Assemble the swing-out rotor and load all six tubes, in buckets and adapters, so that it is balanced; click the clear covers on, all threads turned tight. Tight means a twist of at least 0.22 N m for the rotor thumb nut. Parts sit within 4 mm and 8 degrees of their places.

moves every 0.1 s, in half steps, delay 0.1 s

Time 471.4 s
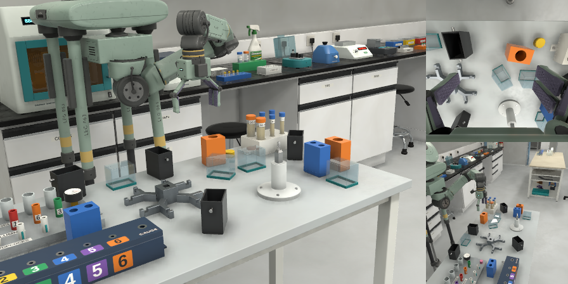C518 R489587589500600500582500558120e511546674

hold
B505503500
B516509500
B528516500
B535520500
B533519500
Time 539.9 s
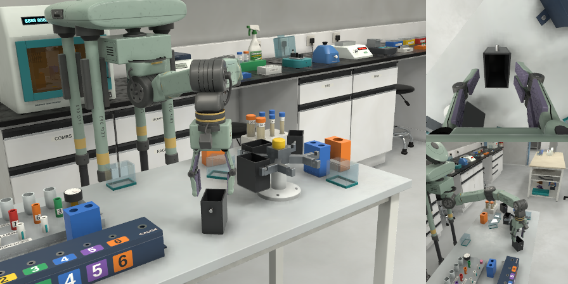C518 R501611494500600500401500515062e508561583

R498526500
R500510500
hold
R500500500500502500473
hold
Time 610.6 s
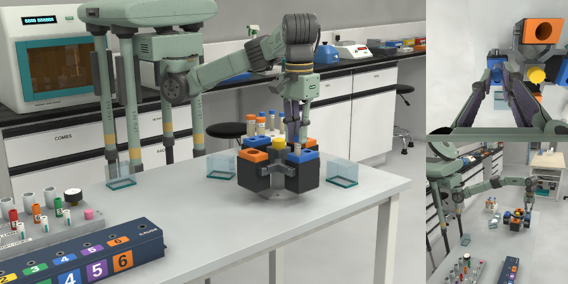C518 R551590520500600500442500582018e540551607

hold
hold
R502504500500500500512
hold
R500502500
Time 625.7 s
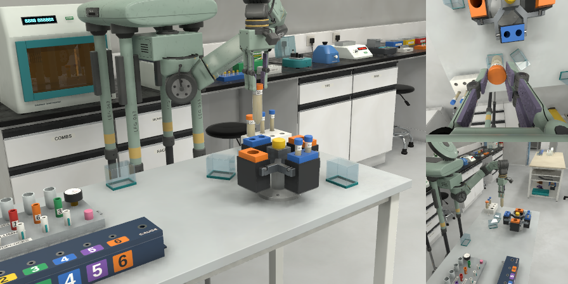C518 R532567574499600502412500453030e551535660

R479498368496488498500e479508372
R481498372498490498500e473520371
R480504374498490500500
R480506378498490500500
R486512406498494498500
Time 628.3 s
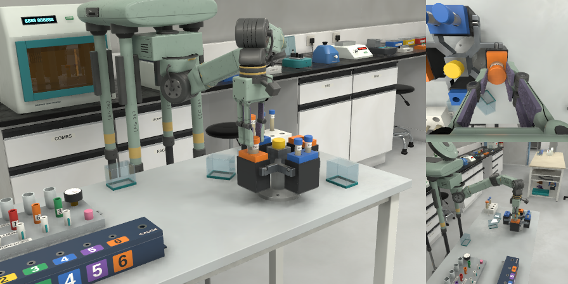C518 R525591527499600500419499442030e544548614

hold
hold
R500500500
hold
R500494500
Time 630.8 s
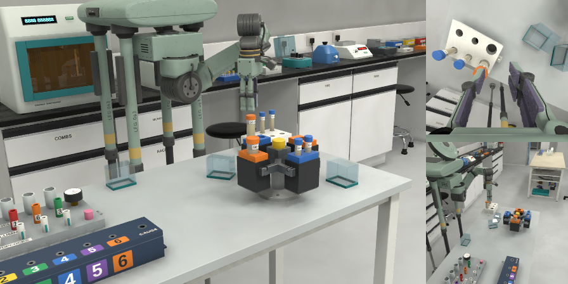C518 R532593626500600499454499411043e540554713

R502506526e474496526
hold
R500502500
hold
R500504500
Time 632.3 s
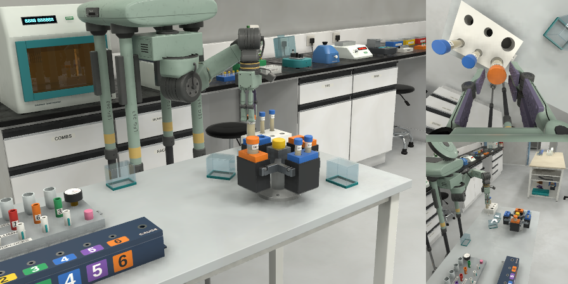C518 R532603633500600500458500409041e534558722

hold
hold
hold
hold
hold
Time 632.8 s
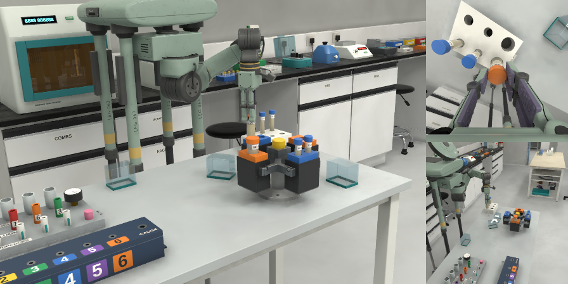C518 R532603633500600500458500409030e534558722

hold
hold
R500472500
R500440500
R502406498
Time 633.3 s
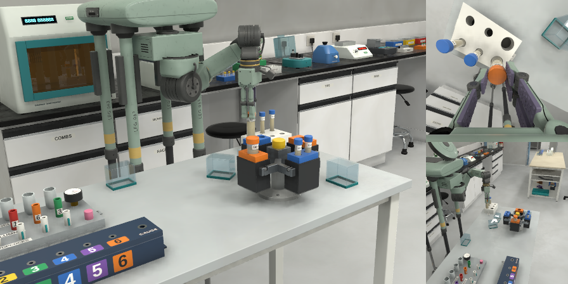C518 R532599633500600500458500409030e534557722

R505384492
R511388463502508500500
R522406430502516500500e552458410
R532442400500522500500e576486384
R540474383500522500500e575498374
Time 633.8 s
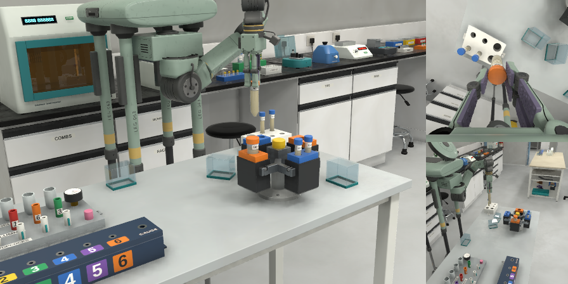C518 R535572623500600500450500413030e538544710

R543488375500522500500e559494372
R541494375498522498500
R541496375498522498500
R543494375498522498500
R543494373498524498500
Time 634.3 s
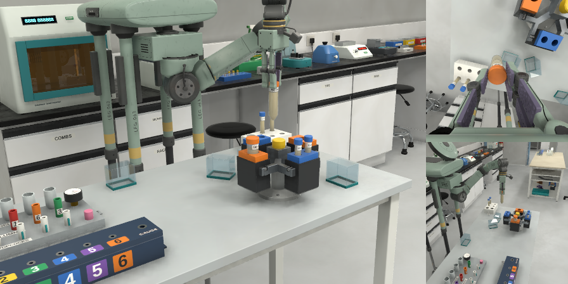C518 R547569590499600501434500425030e552542676

R543494373498524498500
R543496375498522498500
R540500383496520498500
R530510408496516496500
R519518441498510496500
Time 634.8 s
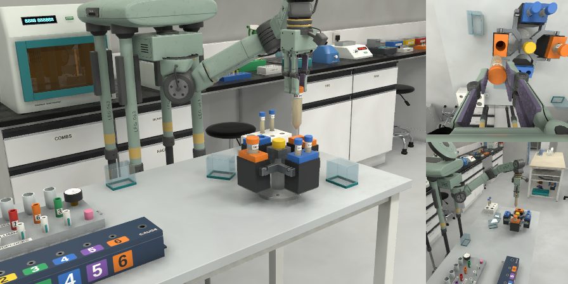C518 R558568558499600501420499440030e552541643

R510514471
R505506490
hold
hold
R500510498
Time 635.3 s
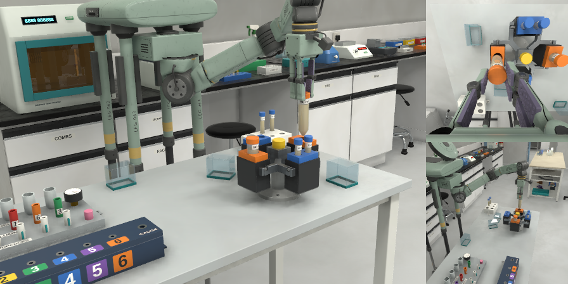C518 R560570552500600500418500443030e551542636

R500520498500500502500
R500526500
R500532500
R500548500
R500562500
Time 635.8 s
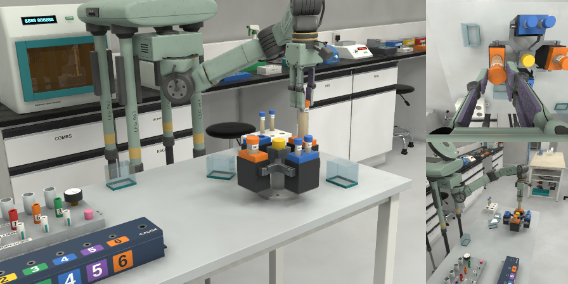C518 R560577552499600500418500443030e553545637

R500564500
R500556500
R500538500
R500522500
R500510500
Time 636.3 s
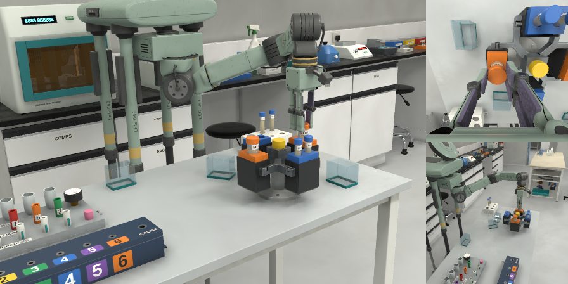C518 R560591552499600500418500442030e556552639

hold
hold
R500504500500500500513
hold
hold
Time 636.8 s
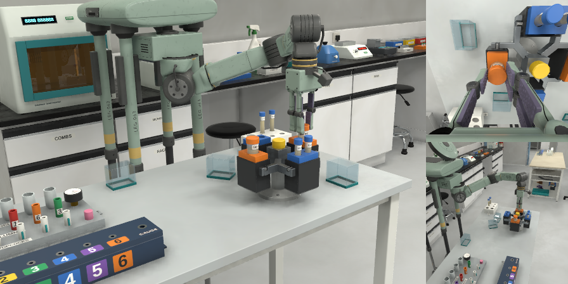C518 R560592552500600500418500442034e557553640

hold
R500494500
R500474500
R498452504500504500500
R494438530500516500500
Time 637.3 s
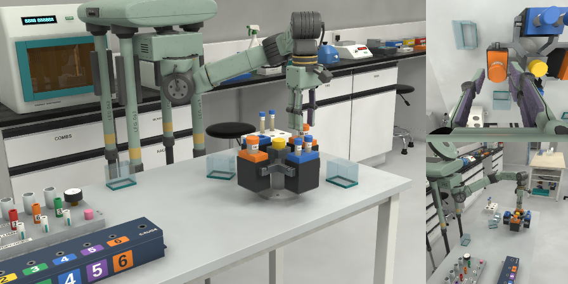C518 R560588552499600500418499443043e556552640

R489440561500528500500e504484547
R484470591500540500500
R481506607500546500488
R478522619502548500500e508506621
R478524619502548502500e498506620
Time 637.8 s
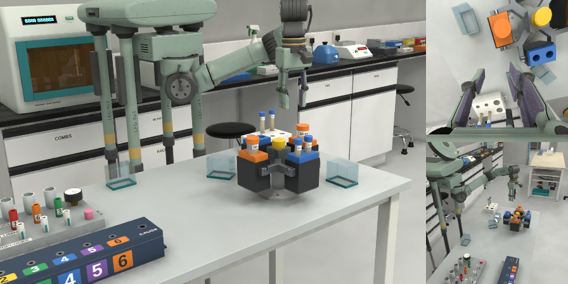C518 R556580573500600499404500472042e558550656

R478524619502550502500e488502623
R478524619502550502500e482510621
R478522617502548500500e470506618
R478524619502550500500e460512619
R478524617502550502500e448508618
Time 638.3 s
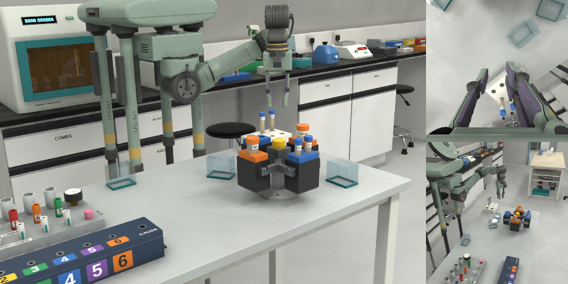C518 R550587605501600499402501518031e553551689

R476524616502548502500e432502619
R477522612502546502500e422502612
R479522609502544502500e421516602
R485518581502534502500e436514575
R490512553502524500500e450502548
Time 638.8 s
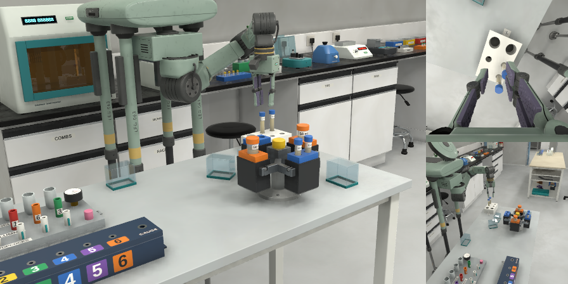C518 R543593635500600499418501558031e534554720

R494506528502512500500e470494524
Re489496507
hold
hold
R500518500
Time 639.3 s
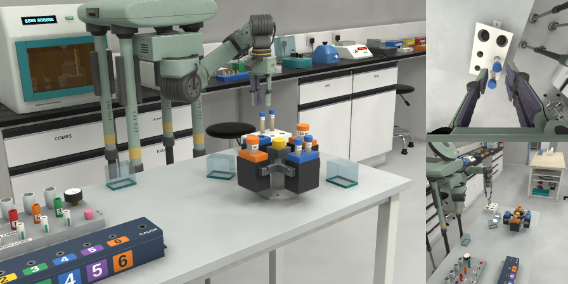C518 R542594640500600500423500564031e527554727

R500538500
R502542500
R500536500
R500522500500502500500
hold
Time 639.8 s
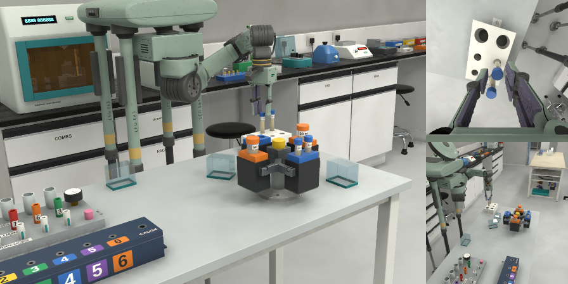C518 R542602640500600500423500564031e528558728

hold
R500500500500500500477
hold
hold
hold
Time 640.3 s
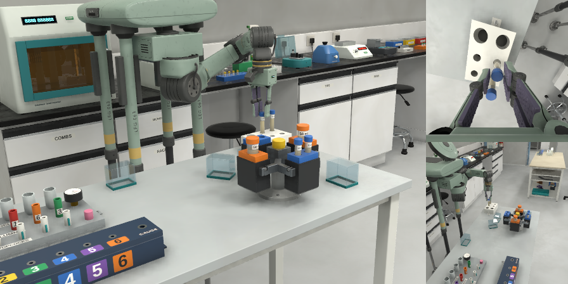C518 R542603640500600501424500564020e528559728

hold
hold
hold
hold
hold
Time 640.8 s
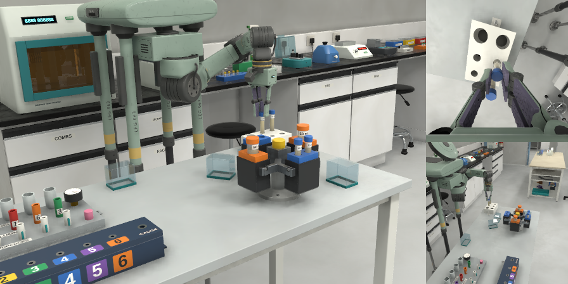C518 R542603640500600501424500564018e528559728

hold
R500476500
R500448500
R500418500e493458491
R500398496e494446481
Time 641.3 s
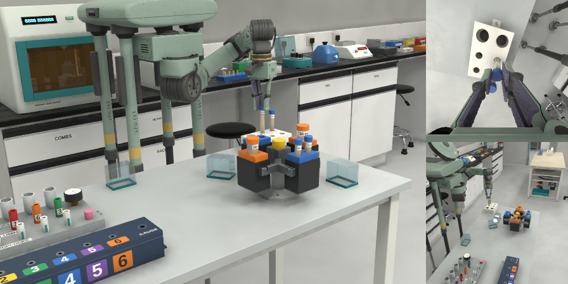C518 R542595641500600500424500565018e528557727

R496392476500502500500
R490404451500506500500e537454441
R485432420500508500500e572476412
R481462396500510502500e588492389
R478482384500510500500e583496376
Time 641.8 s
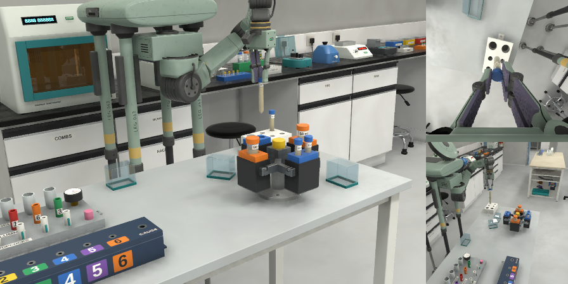C518 R540571628500600500427500568018e535545714

R476492384500510500500e560488381
R477496386498510500500
R478494384498510500500
R478494384498510500500
R478496384498510500500
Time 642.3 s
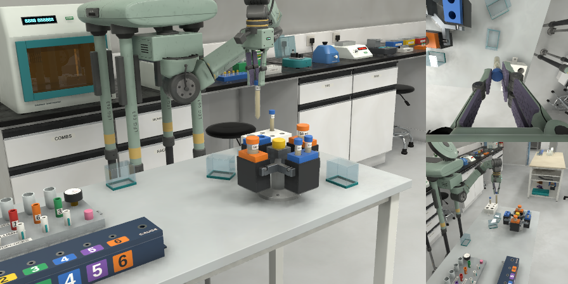C518 R534568596499600501434499575018e549539682

R478496384498510500500e506488384
R478494384498510498500e506508376
R479498386498510498500e498510381
R481502394498510500500
R485510420
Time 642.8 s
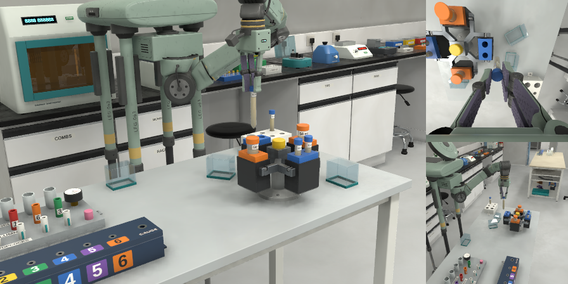C518 R529567565500600502441499581018e551537649

R490516449496504500500
R496512476
hold
R502502500
hold
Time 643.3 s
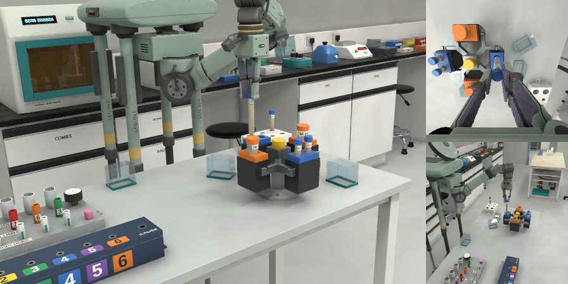C518 R527569555500600500443500582018e549537638

hold
hold
R500510498
R500520498502500500500
R500526498
R500532500
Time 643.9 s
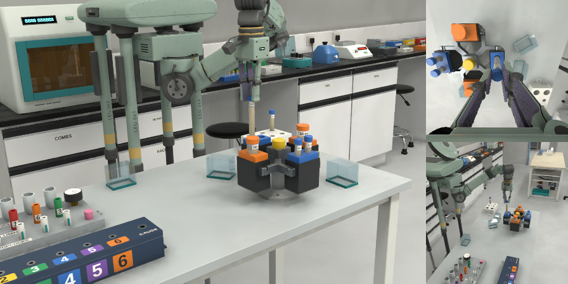C518 R527572555500600500443499582018e549538638

R500548500
R500562500
R500564500
R500554500
R500540500
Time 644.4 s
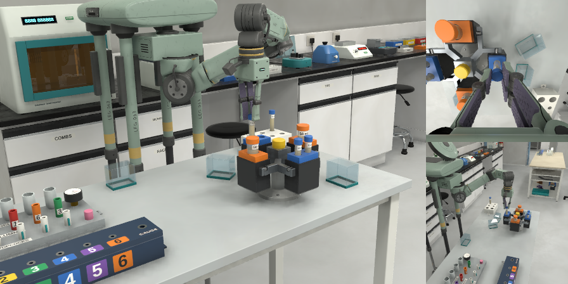C518 R527585555500600501443499582018e553544639

R500522500
hold
hold
hold
R500504500500500500513
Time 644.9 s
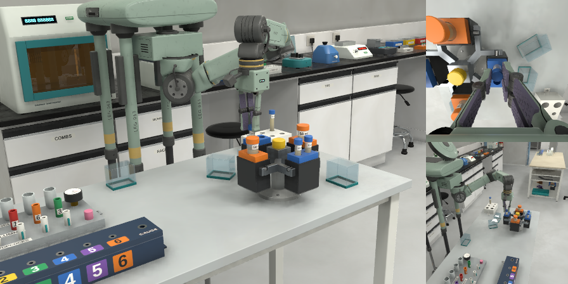C518 R527591555500600500443499582018e554547639

hold
R502502500
hold
hold
hold
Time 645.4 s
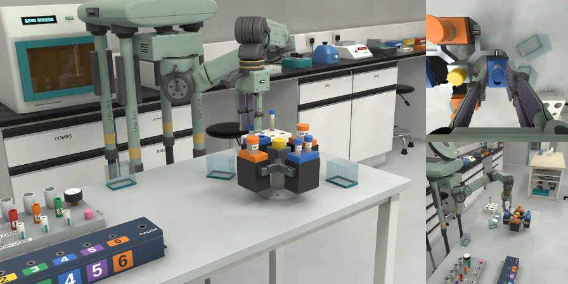C518 R527591555500600500443499582031e554547639

R500486500
R500460500
R504442518
R514436549
R523460582
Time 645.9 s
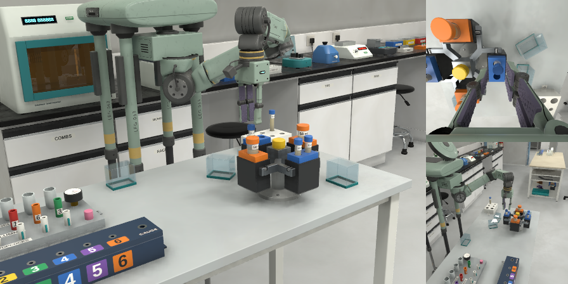C518 R527584556500600500443500582031e553544640

R529492607
R532518617
R534524619
R532524619
R532524619e490532624
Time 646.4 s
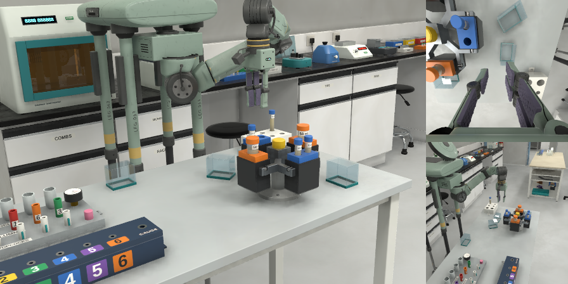C518 R535581584500600500443500582031e556547668

R534524621e469514634
R534524619e457514631
R532524619e441510630
R532524619e425504626
R533522615e418504616
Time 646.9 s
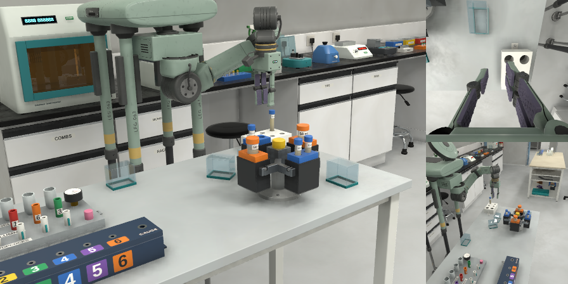C518 R543588617500600500443500582031e546552704

R533522613e411502603
R528520601502498500500e421508582
R518514570e444506551
R512510543e461498529
R505504516e483494511
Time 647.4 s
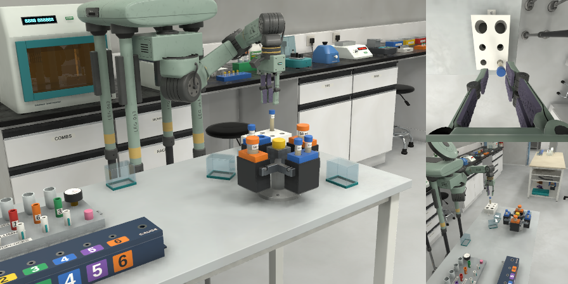C518 R550593645500600500443500582031e525555729

hold
hold
R502518498
R502536500
R500544500
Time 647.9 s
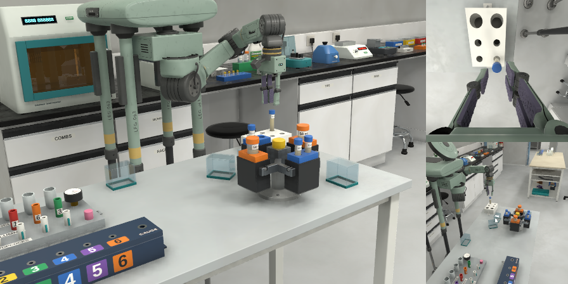C518 R551595647500600500443500582031e523554730

R498538500
R500522500
R500506500
hold
R500498500500500500477
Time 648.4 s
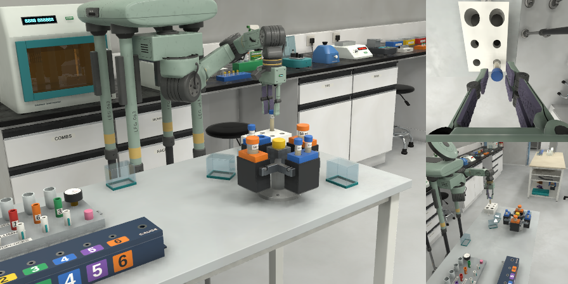C518 R551603647500600500442499582031e523558731

R500500500
hold
hold
hold
hold
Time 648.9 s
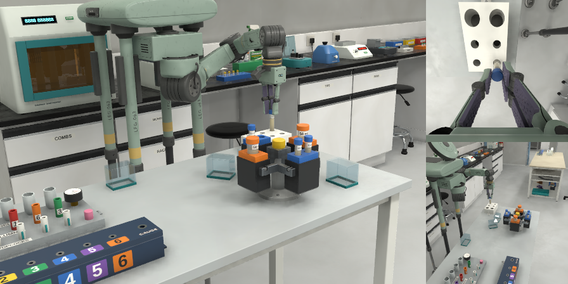C518 R551603647500600501442499582019e523558731

hold
hold
hold
hold
R500476500
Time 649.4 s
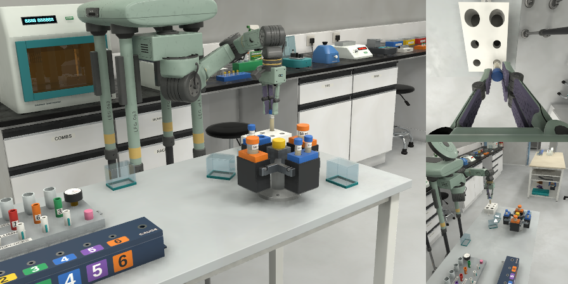C518 R551603647500600500442499582018e523558731

R500448500
R500416500e493456487
R500396494e496446482
R496390474e517450463
R488402449e549468442
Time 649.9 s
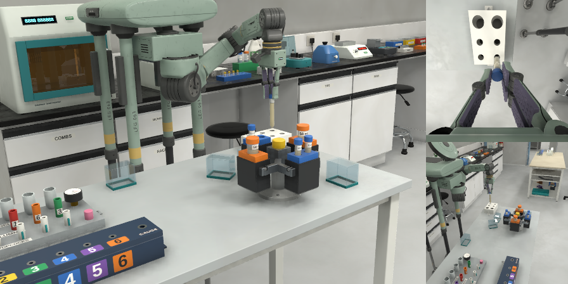C518 R551586646500600500442500582018e522550728

R483432416e573480422
R479466394e580484406
R474484381e579490394
R474492381e572496388
R474494381e558494386
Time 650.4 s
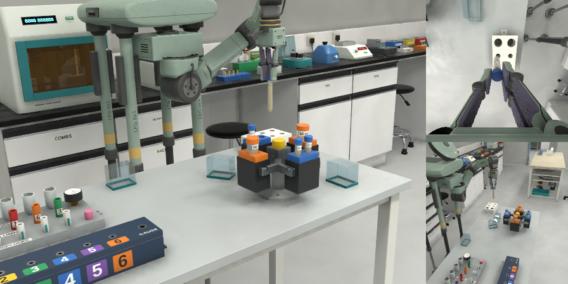C518 R547570624500600501442499582018e540543706

R474494379
R474494379
R474494381
R474494381
R476494382496502498500e508492384
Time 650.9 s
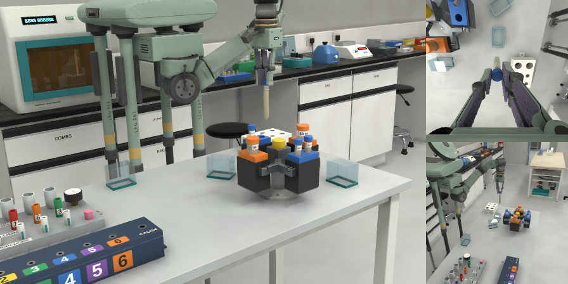C518 R540568591499600502443498582018e550537675

R476496384e508508380
R477502392498500500500e497508391
R483510418
R490516449
R496512476
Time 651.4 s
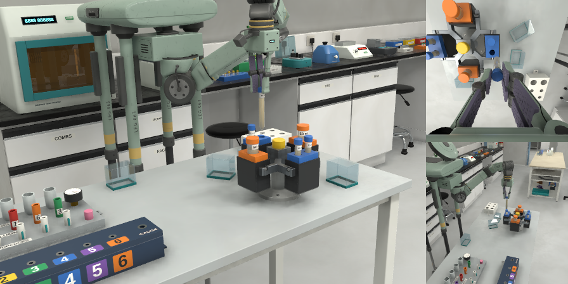C518 R534568563500600501443499582018e550536646

hold
hold
hold
R500510500
R500520498
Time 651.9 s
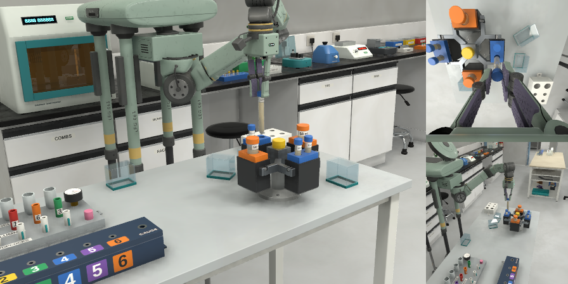C518 R534569560500600500443500582018e550537644

R502528498
R500532500
R500546500
R500562500
R502566500
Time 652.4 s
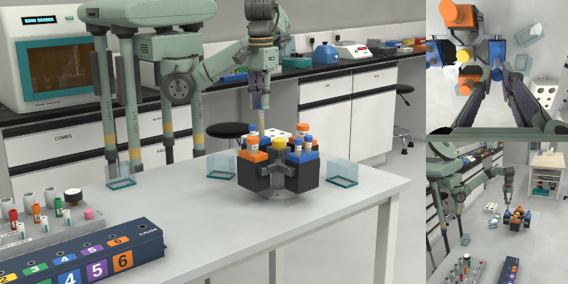C518 R534580559500600500443500582018e552540644

R500556500
R500538500
R498522500
R500510500
hold
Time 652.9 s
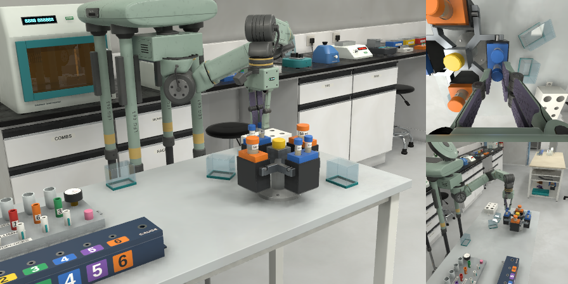C518 R534591559500600500443500582018e555546645

hold
hold
hold
hold
hold
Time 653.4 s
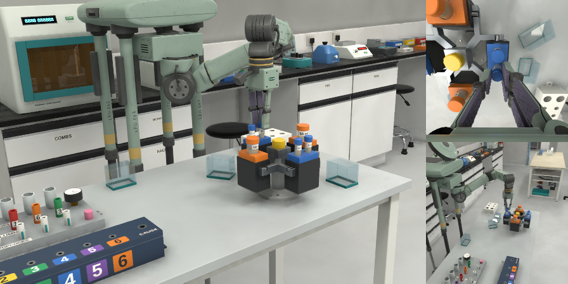C518 R534591559500600500443500582018e555546645

hold
R500504500502500500512
hold
hold
hold
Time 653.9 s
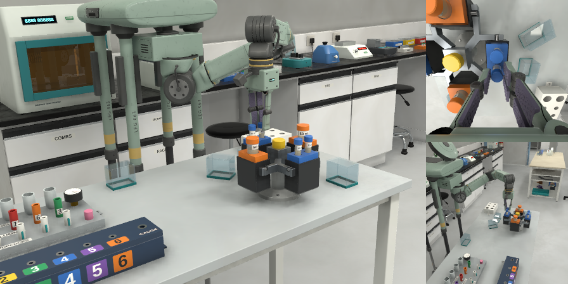C518 R534591559500600501443499582026e555546645

hold
hold
R500494500
R500472502
R499450508
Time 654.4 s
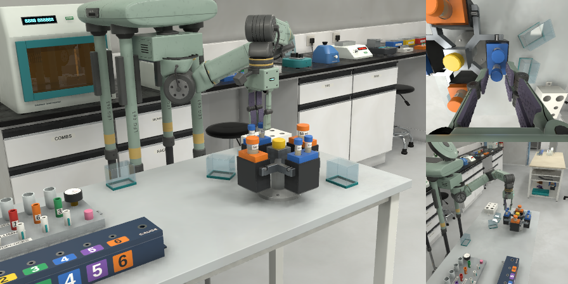C518 R534590560500600501443499582030e555546645

R495436534
R491444565500502502500
R486482591500504502500
R486528601500504500532
R487566589
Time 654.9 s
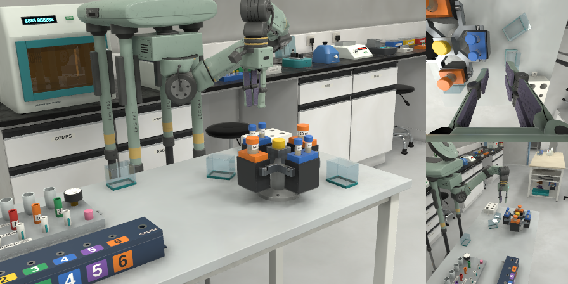C518 R531580575500600500445500583030e554542656

R488588571502502500500
R492600544
R496600520500502502500
R500578506
R500552502
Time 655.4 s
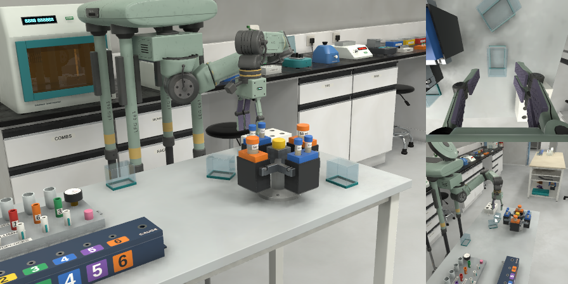C518 R529604589500600500446500584062e558554673

R500526502
hold
hold
R500502498e498492500
R500522498
